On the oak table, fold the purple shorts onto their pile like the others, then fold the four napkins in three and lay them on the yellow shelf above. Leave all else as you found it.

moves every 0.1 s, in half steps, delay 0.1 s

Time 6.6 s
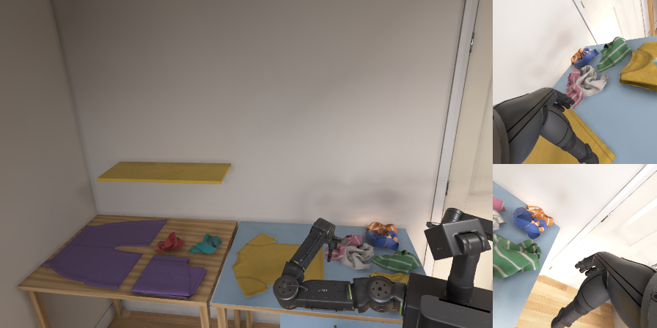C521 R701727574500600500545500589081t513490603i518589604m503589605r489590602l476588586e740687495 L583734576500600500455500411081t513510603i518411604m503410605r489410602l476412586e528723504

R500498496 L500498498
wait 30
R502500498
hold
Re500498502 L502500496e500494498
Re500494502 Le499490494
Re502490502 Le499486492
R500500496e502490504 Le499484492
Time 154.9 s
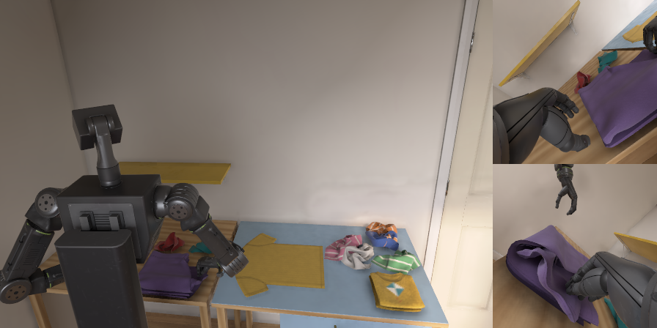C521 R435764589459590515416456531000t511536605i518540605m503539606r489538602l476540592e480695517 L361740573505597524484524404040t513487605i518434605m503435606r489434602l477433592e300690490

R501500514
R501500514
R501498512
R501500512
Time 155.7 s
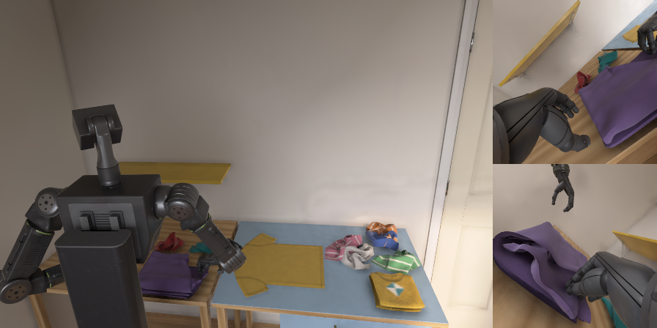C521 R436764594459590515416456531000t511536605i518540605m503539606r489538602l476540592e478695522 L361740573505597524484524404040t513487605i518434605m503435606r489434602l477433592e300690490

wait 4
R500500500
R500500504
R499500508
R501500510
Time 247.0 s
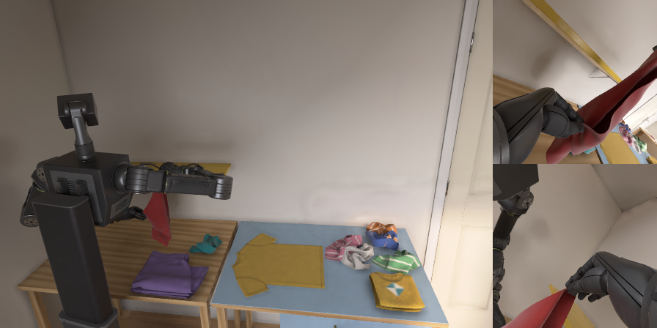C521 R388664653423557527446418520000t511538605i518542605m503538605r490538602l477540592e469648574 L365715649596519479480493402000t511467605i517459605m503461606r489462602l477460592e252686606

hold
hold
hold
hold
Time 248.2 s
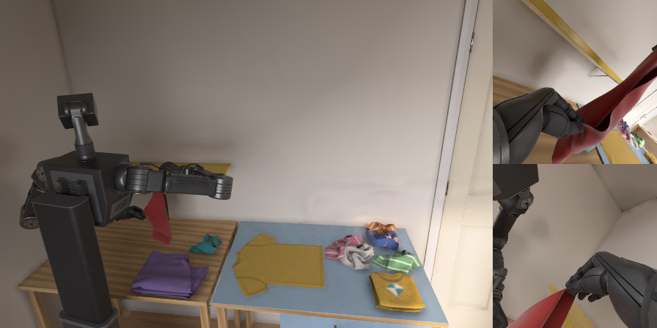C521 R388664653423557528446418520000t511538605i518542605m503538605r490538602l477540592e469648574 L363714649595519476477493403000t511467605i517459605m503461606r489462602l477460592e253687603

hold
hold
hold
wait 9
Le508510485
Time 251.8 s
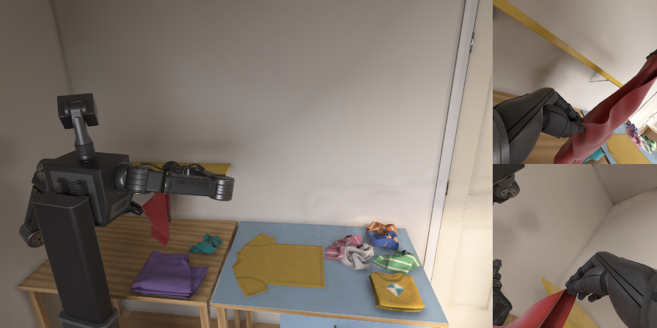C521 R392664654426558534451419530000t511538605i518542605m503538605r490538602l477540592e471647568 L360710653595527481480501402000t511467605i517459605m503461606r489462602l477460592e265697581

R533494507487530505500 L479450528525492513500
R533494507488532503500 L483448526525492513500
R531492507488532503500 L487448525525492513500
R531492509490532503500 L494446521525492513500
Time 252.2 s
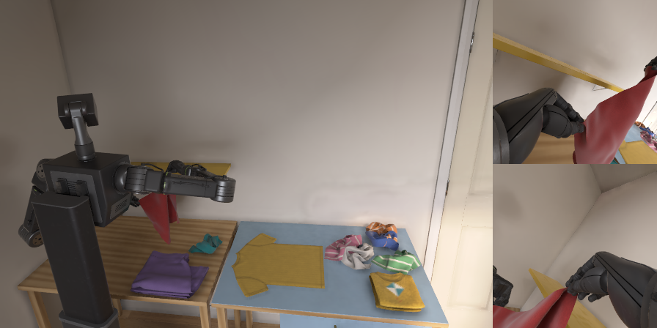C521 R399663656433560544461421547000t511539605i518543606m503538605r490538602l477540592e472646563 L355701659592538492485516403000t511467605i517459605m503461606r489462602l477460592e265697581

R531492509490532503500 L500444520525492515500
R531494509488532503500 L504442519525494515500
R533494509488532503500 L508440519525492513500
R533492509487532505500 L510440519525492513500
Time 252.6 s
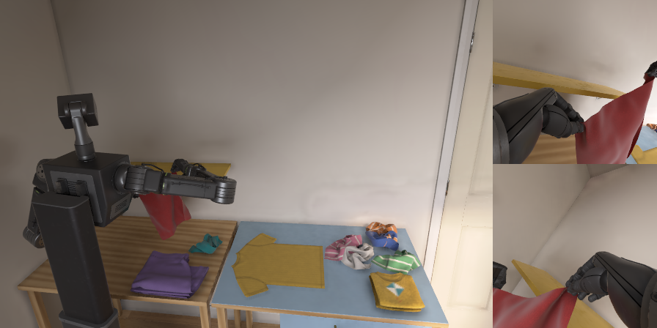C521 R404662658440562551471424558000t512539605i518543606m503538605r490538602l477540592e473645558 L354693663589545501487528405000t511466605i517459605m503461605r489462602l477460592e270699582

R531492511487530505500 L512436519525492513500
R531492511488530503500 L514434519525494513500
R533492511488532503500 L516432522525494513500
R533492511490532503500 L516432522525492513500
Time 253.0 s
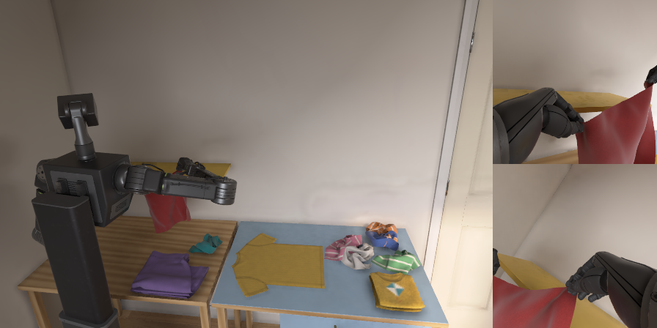C521 R412661661450565557486429569000t512539605i518543606m503538605r490538602l477540592e473644555 L357681668584552513488542410000t511466605i517459605m503461605r489462602l477460592e277701587

R531492511490532503500 L518430522525492515500
R531492511488532503500 L520428522525492515500e536500566
R529492511488530503500 L520428522523492514500e527494575
R525494511490526503500 L516438520521494510500e524492567
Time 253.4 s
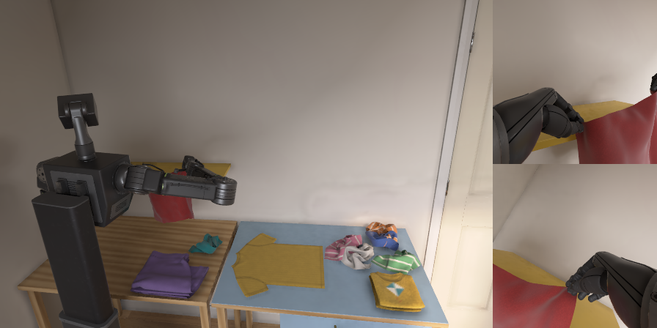C521 R418660663460568561502434575000t512539605i518543606m503538605r490538602l477540592e473644555 L360669672578557525488554417000t511466605i517459605m503461605r489462602l477460592e285703596

R519496508492520501500 L513450513515496508500
R510496503496512500500 L507470507510498505500
hold
L498494498
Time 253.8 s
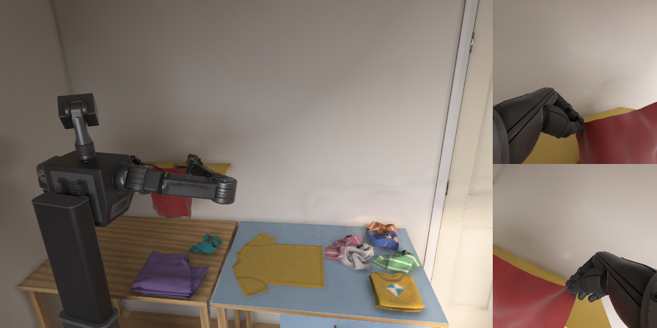C521 R422659665467571562512438578000t512539605i518543606m503538605r490538602l477540592e473643556 L363660676574558533487561422000t511466605i517459605m503461605r489462602l477460592e289702605

hold
hold
hold
hold
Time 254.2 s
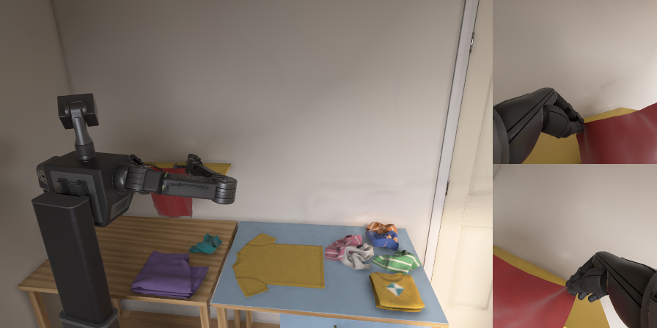C521 R423659665468571562513438577000t512539605i518543606m503538605r490538602l477540592e473643556 L363659676574558534487562422000t511466605i517459605m503461605r489462602l477460592e289702606

R496498500
R494498499
L496500500
hold
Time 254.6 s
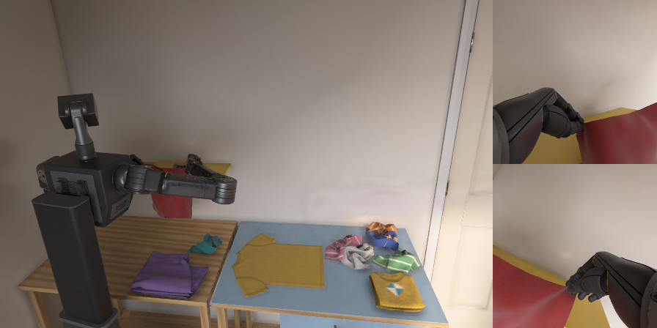C521 R423659665468571562513438578000t512539605i518543606m503538605r490538602l477540592e473643556 L363659676574558534487562422000t511466605i517459605m503461605r489462602l477460592e289702606

hold
hold
hold
hold
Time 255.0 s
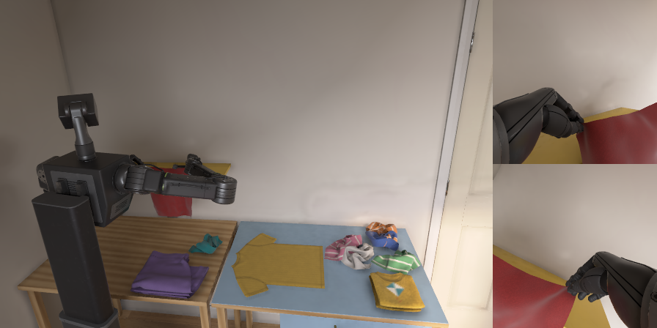C521 R422659665468571562513438578000t512539605i518543606m503538605r490538602l477540592e473643556 L363659676574558534487562422000t511466605i517459605m503461605r489462602l477460592e289702606

hold
hold
hold
hold
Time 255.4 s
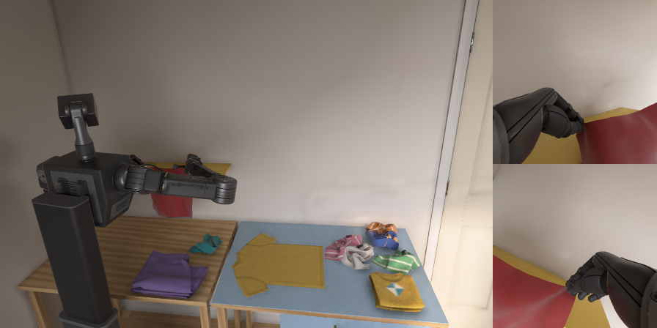C521 R422659665468571562513438578000t512539605i518543606m503538605r490538602l477540592e473643556 L363659676574558534487562422000t511466605i517459605m503461605r489462602l477460592e289702606

hold
hold
R500492498500502500500 L500492496
R502484498502502500500 L502482496502500500500
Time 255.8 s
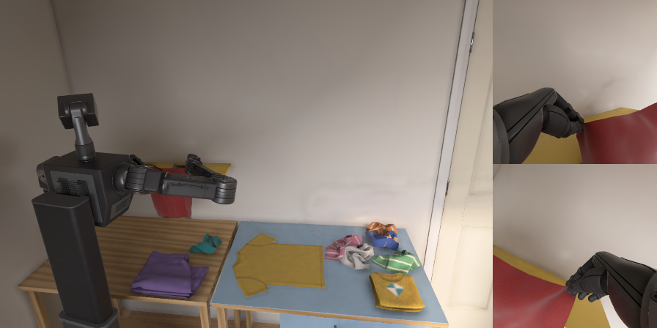C521 R422659665468571562513438577000t512539605i518543606m503538605r490538602l477540592e473643556 L363659676574558534487562422000t511466605i517459605m503461605r489462602l477460592e289702606

R504470498504502500500 L502468496506500499500
R504458498506500499500e504478498 L502458498508500499500
R506442501508500499500 L502442502508500497500
R508430503510500499500 L504432504510500497500e514478560
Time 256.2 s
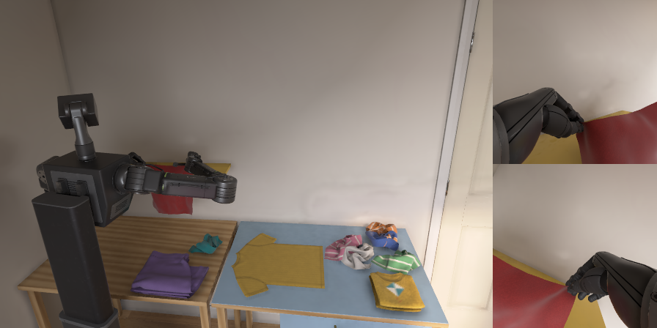C521 R423655666469570564514437576000t512539605i518543606m503538605r490538602l477540592e474642556 L364655676574557535487564424000t511466605i517459605m503461605r489462602l477460592e291701609

R510424505510500499500 L505424507510500497500e506470577
R511422509510500497500 L507422509510500499500e510466579
R513424511510500497500 L509422511510500499500e523464573
R515426514510500499500 L511426513510500499500e532464565
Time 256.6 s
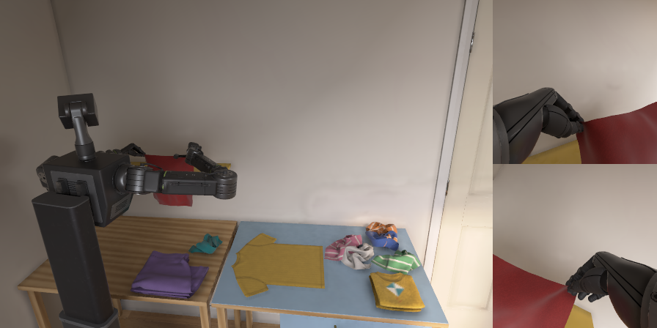C521 R425642667469567568513432572000t512539605i518543606m503538605r490538602l477540592e474637556 L365642677575554538488568428000t511466605i517459605m503461605r489462602l477460592e293697621

R517430514508500499500 L513430515508500497500
R519434516506500499500 L514434517
R520436520 L516436522504500498500e515450568
R522436526504502498500 L520438526504498500500e509442569
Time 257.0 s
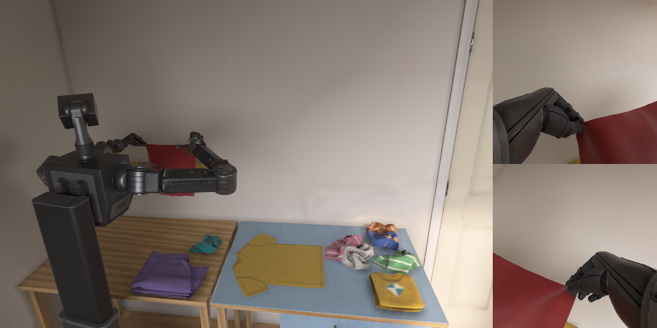C521 R429630670470564571512429569000t512539605i518543606m503538605r490538602l477540592e475633558 L368630680575552541488571431000t511466605i517459605m503461605r489462602l477460592e299691632

R523436536502504496500 L521438536
R526438545502504496500 L524438547504496502500
R529442553503506494500 L529442553504496502500
R532448559501506494500 L532448557504494504500e523438551
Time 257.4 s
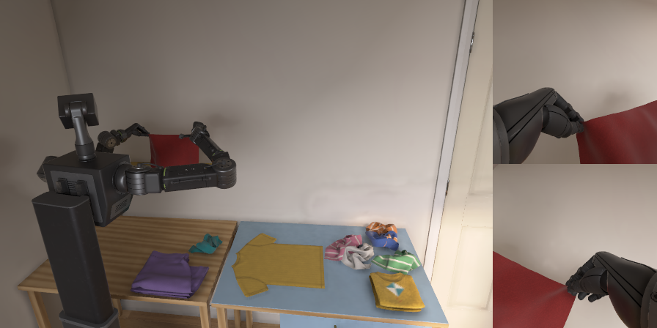C521 R433619676472563572512428568000t512539605i518543606m503538605r490538602l477540592e474628563 L372619687574552542488572432000t511466605i517459605m503461605r489462602l477460592e302680643

R532460561501508494500 L532458561502494504500e507438547
R532470563501508494500 L528470563502494504500e504444539
R528482563501508494500 L524482565502494502500
R526490563501508494500 L524492563502494504500
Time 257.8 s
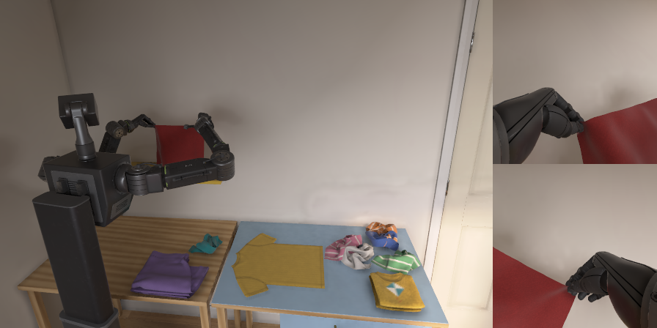C521 R440612687476564573512427568000t512539605i518543606m503538605r490538602l477540592e472624573 L378611698571554545488573432000t511466605i517459605m503461605r489462602l477460592e305669652

R526496563499508494500 L526498563502494504500
R528500565499508492500 L528498565502494504500
R528500567499508492500e472482560 L528500567502494504500e508460519
R525500569499508492500 L525500569502494504500e504454522
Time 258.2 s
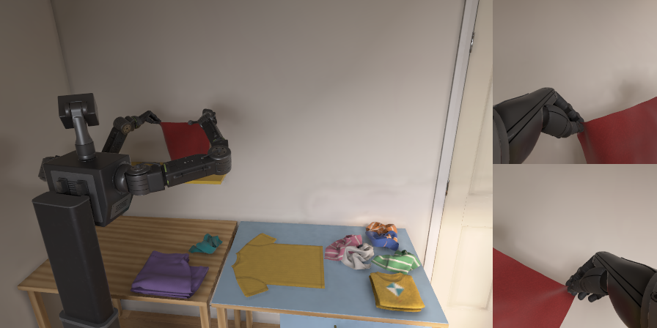C521 R445610699481565573512427568000t512539605i518543606m503538605r490538602l477540592e469622582 L383610710568555548488573432000t511466605i517459605m503461605r489462602l477460592e308664655

R525500571499510494500 L523500571499494506500e510454519
R523500571497510494500 L523502571499494506500e521456516
R523500571497510494500 L523502571499494506500e516448518
R521502568497508492500 L523502569500494504500e514444517
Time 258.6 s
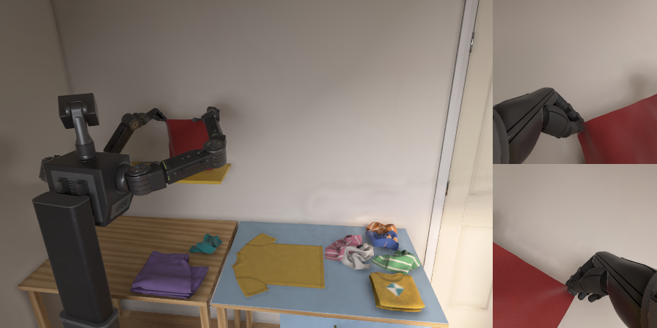C521 R450611712487567573512428568000t512539605i518543606m503538605r490538602l477540592e463618592 L388610723565558550488572432000t511466605i517459605m503461605r489462602l477460592e310656658

R518502560497508494500 L518500560500494504500e510442517
R515502550497508494500 L513500550500494504500e509448513
R510502537 L508502537
R506500525 L506500525500498502500
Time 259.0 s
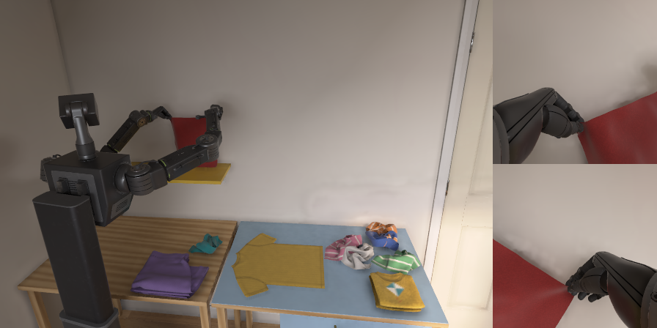C521 R454611724493569572512429570000t512539605i518543606m503538605r490538602l477540592e454616603 L392611734561560552488571431000t511466605i517459605m503461605r489462602l477460592e312646661

R501502512500502498500 Lm501505498
R500500502500502498500 L500500502
hold
hold
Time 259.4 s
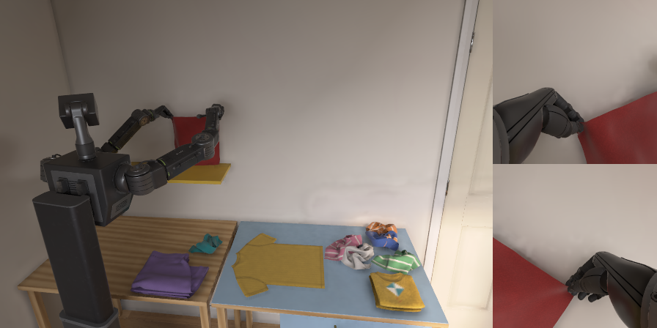C521 R455611728494570571512429570000t512539605i518543606m503538605r490538602l477540592e450616607 L393611738560561552488571431000t511466605i517459605m504461606r489462602l477460592e313643661

hold
R494500495 Lt503482493
hold
hold
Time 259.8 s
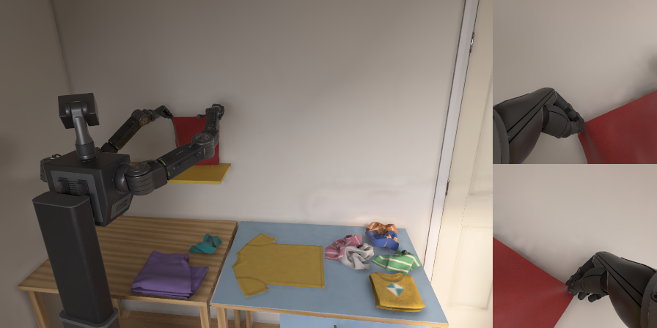C521 R455611727495570572512429570000t512539605i518543606m503538605r490538602l477540592e450616607 L393611738560561552488571431000t511466605i517459605m504461606r489462602l477460592e313644661

hold
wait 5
R493506491 L498506496
R489514487 L499514494
R488528483 L499528488
